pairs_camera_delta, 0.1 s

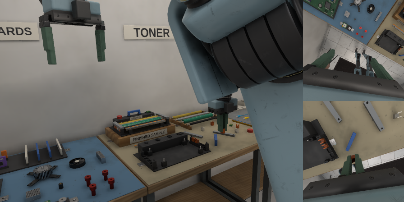R 291 111 884, 5 98 21, 92 -13 37, 11. L -166 -99 491, 5 98 21, 69 -18 70, 110. Base. Camera 384, -5 -98 -21

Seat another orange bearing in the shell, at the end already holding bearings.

R: position x=-52 y=+6 z=-16 rotation rx=-0.3 ry=-5.6 rz=-1.2 grip=-11 | L: position x=+0 y=+1 z=+0 rotation rx=+0.0 ry=+0.0 rz=-0.1 | base forward=+0 left=+0 turn_left=+0.0
